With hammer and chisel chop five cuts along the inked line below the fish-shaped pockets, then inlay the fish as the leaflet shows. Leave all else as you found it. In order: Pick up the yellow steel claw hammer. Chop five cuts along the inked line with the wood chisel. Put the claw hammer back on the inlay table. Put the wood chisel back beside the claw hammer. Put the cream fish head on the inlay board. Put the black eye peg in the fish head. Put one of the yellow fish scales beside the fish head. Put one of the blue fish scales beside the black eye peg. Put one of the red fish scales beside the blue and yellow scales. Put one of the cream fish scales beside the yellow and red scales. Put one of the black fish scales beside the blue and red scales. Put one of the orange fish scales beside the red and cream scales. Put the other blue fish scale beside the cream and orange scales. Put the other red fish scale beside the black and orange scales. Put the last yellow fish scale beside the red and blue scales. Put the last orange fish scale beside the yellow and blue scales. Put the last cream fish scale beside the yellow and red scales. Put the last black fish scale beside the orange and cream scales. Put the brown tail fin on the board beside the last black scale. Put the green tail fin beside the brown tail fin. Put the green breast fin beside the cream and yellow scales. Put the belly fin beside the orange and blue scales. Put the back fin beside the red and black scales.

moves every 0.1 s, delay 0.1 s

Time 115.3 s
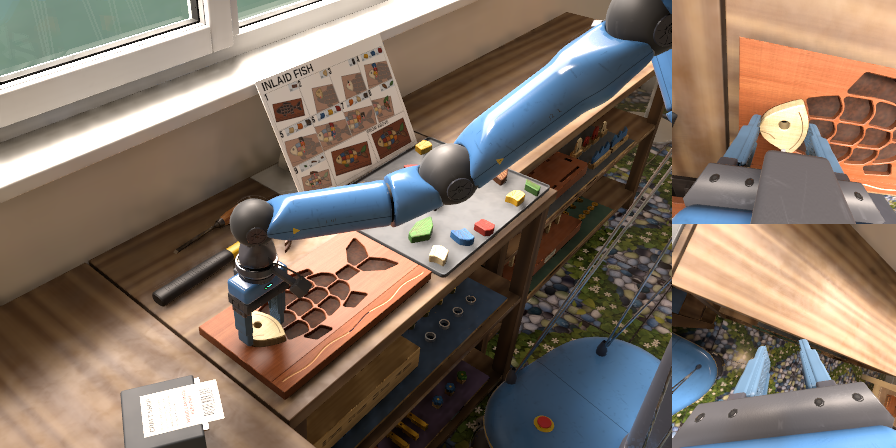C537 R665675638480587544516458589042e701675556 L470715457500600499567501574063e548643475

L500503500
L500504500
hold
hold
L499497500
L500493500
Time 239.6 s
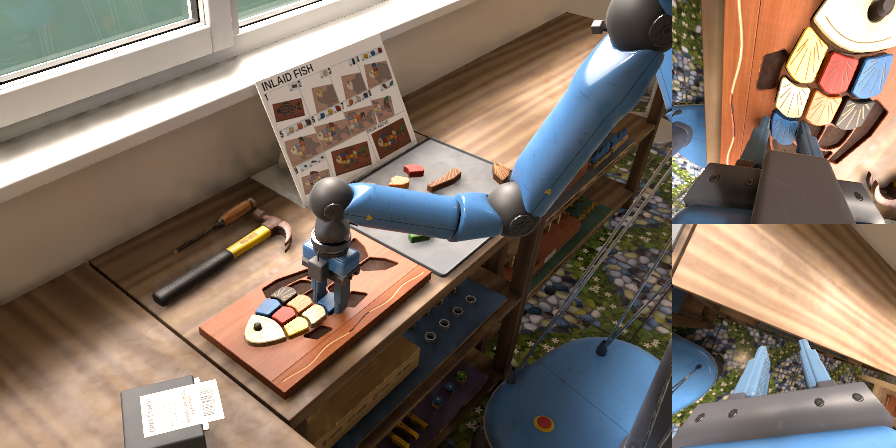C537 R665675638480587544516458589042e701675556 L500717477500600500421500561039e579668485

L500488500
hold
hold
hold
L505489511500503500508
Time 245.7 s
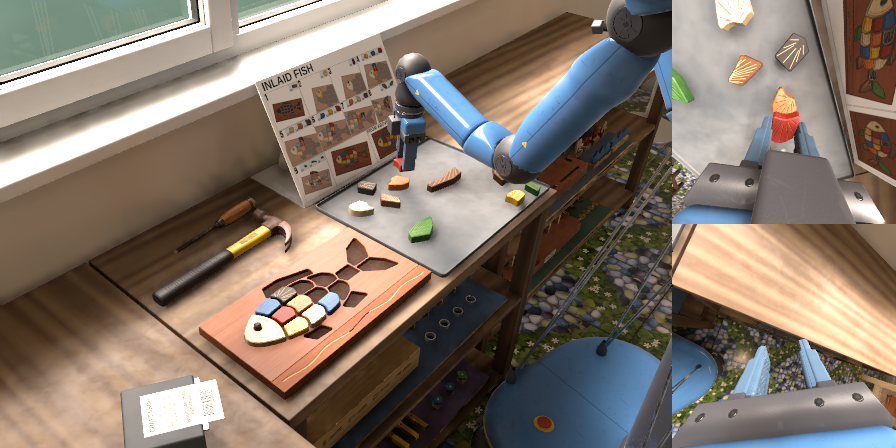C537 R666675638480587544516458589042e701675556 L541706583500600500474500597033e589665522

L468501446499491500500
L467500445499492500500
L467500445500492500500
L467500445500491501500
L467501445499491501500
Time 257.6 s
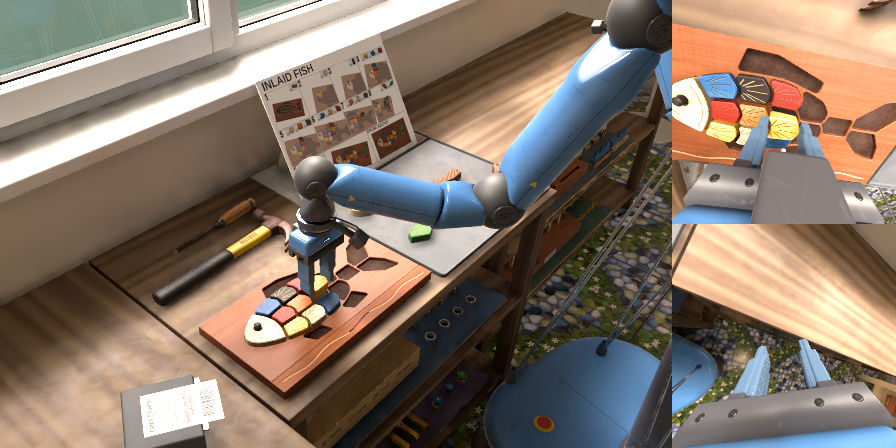C537 R666675638480587544516458589042e701675556 L494711484500600500567500574042e573665487

L500503500500500499500
L500506501
L499506501
L500506500
L500504500
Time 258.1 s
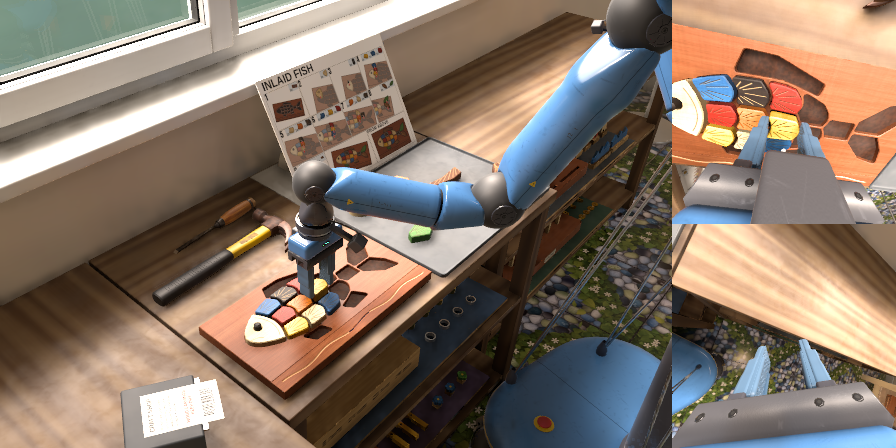C537 R665675638480587544516458589042e701675556 L494714484501600500567499574042e572664487

L500503500
L500502500
hold
hold
L500501500500500500512
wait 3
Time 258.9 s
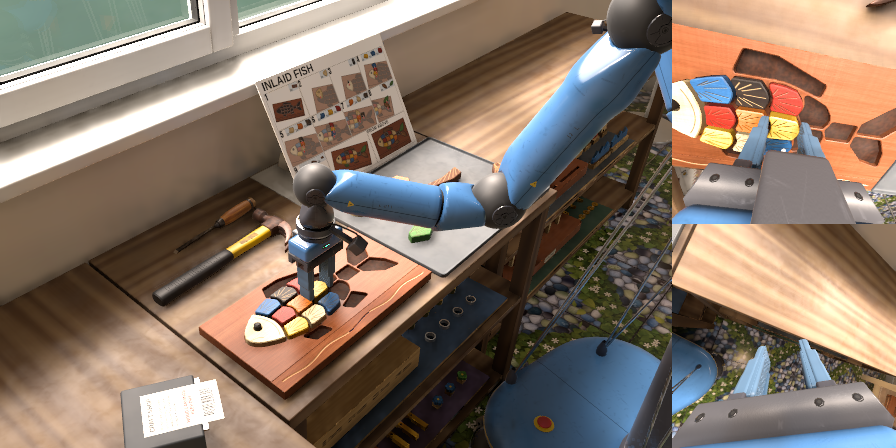C537 R666675638480587544516458589042e701675556 L494715484501600500567500574042e573665487

hold
hold
hold
hold
L500498500
L501493502500499500500
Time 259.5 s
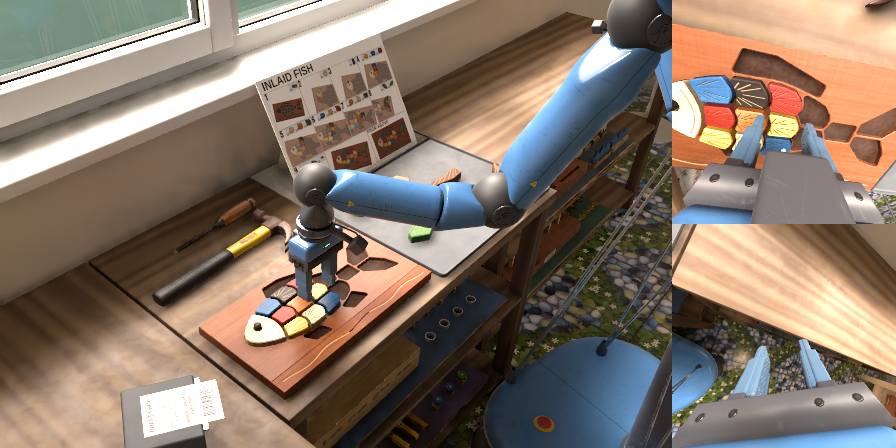C537 R666675638480587544516458589042e701675556 L494715484501600500567500574054e573665488

L505484512500497500500
L512479525500494500500
L520484540500491500500
L524492551500489500500
L526498556500488499500
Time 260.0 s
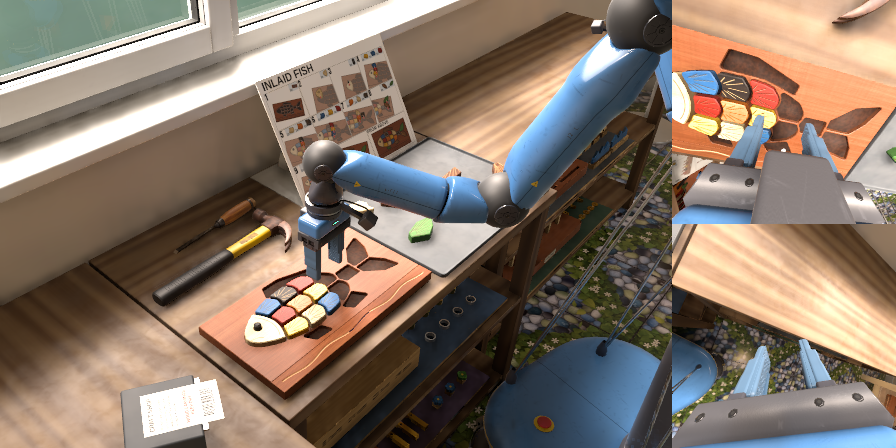C537 R665675638480587544516458589042e701675556 L499707495500600500560500580054e576666491

L527500557500488499500
L527500557500488500500
L527500557501487500500
L527500557501487500500
L527500557500488500500
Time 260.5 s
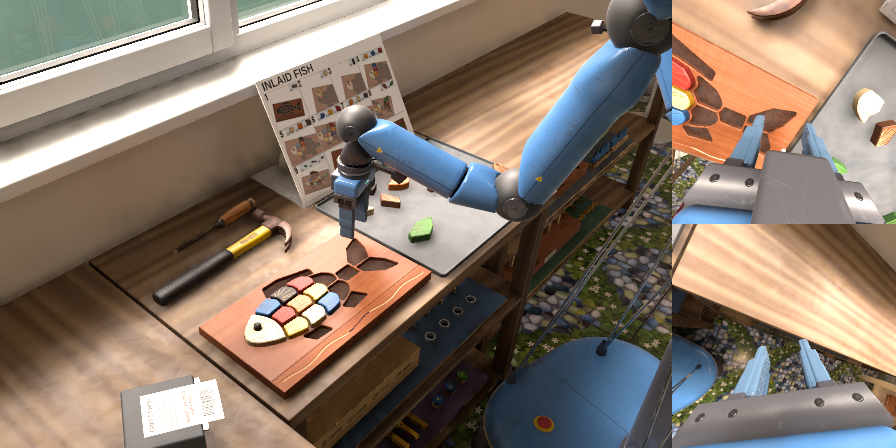C537 R665675638481587544516458589042e701675556 L513707526500600499540500592054e585669500

L527500557500488500500
L527500557501488500500
L527500557501488500500
L526500557501487500500
L526501557501487500500
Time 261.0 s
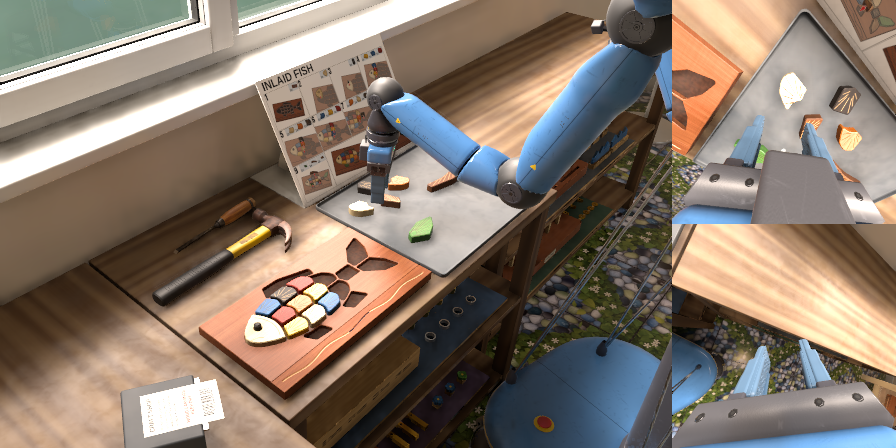C537 R665675638480587544516458589042e701675556 L528707558500600499517501598054e588669510

L526504555501488500500
L521513545501491500500
L514519532501493500500
L507514517
hold
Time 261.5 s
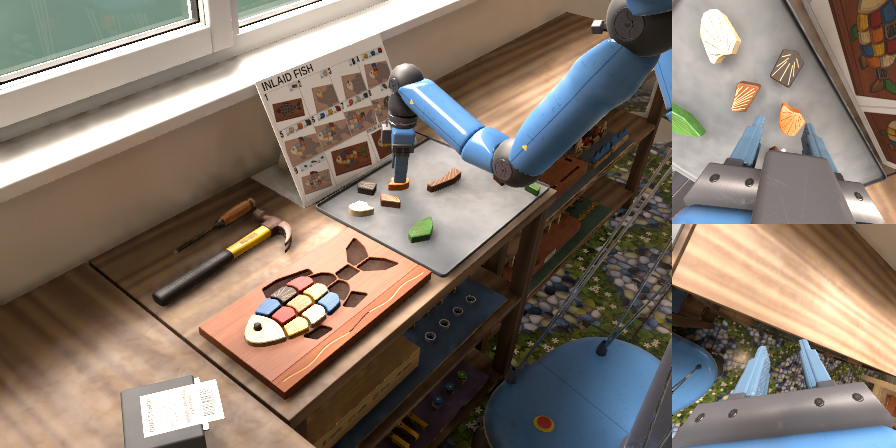C537 R666675638480587544516458589042e701675556 L540712583500600499497501600054e589665522

L500500500
hold
L500501500
L500506501
L500510502500500499500
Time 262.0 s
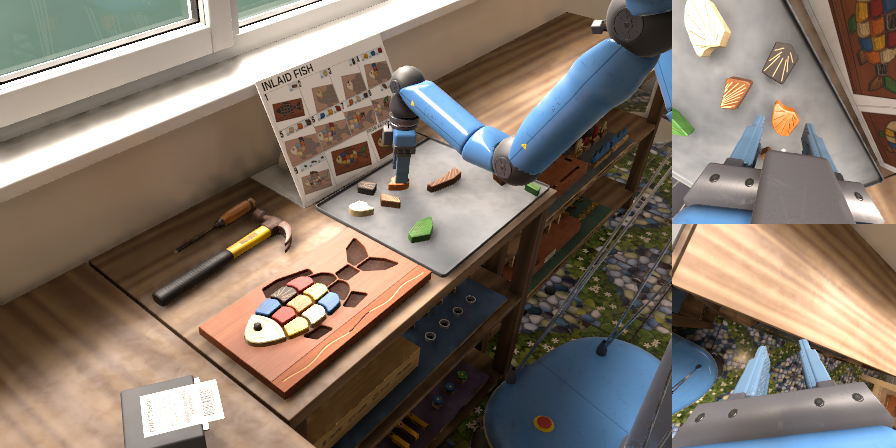C537 R666675638480587544516458589042e701675556 L540713585500600500497500600054e589665522

L500511501
L500509500
L500505500
hold
hold
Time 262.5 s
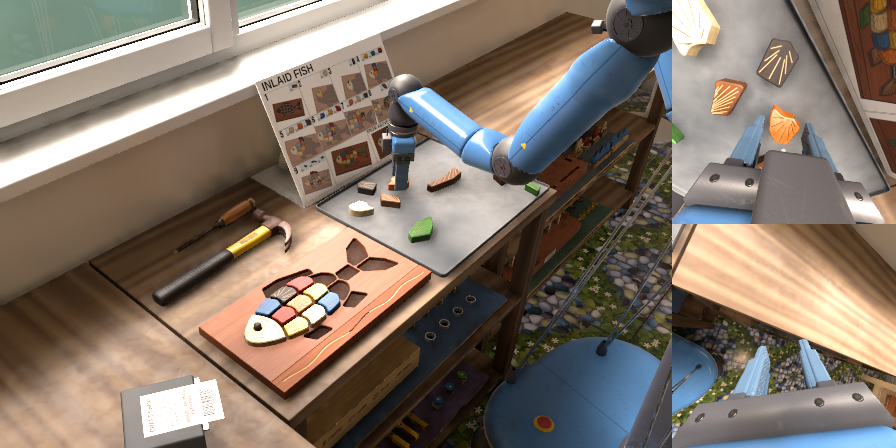C537 R665675638480587544516458589042e701675556 L540718585501600500497500600054e589665523

hold
L500499500500500500494
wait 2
L500500500500500500494
hold
L500500500500500500494
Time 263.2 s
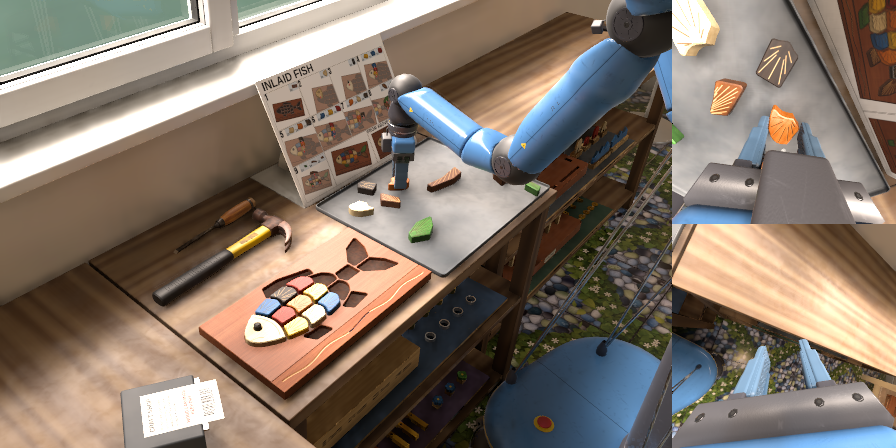C537 R666675638480587544516458589042e701675556 L540718585501600500497500600042e589665523

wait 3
L500500500500500500494
hold
hold
L500487500
L500476498500499500500
L496474488500496500500
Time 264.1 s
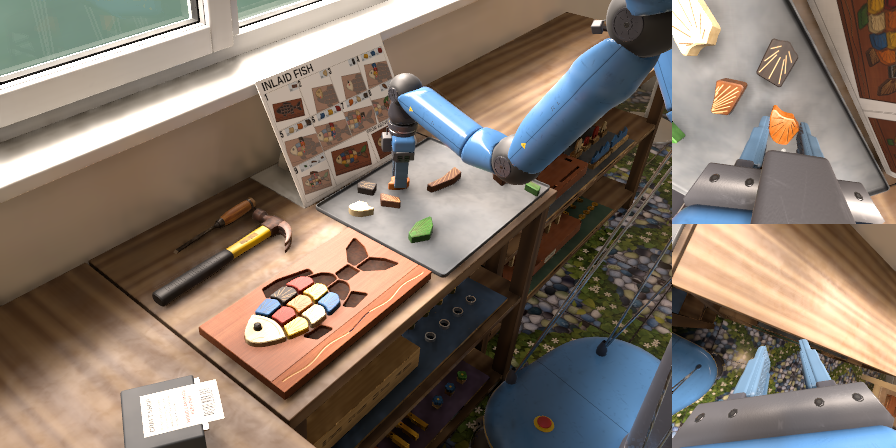C537 R665675638480587544516458589042e701675556 L540716586501600500497500600040e589665523

L491478475500492500500
L485486461500486500500
L481493450500482500500
L480498446500481500500
L479500445499481500500
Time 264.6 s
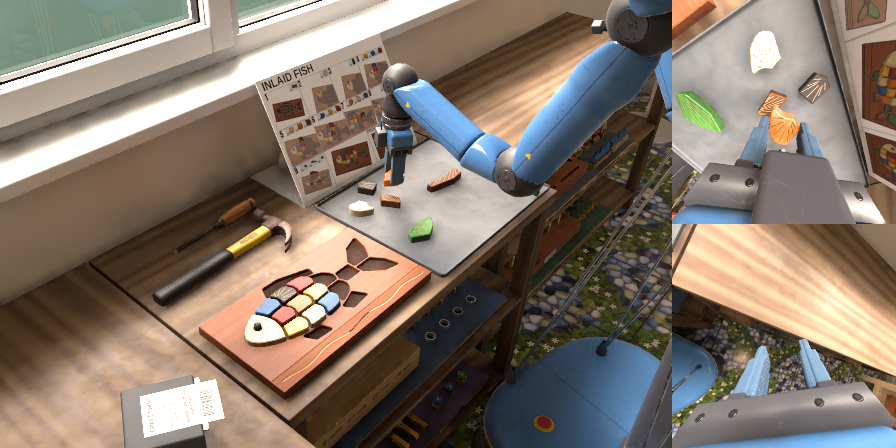C537 R666675638480587544516458589042e701675556 L534706569500600501477499597040e589668515

L479500445499481500500
L480500446499481500500
L480500446499480500500
L479500445499480500500
L479500445499481500500
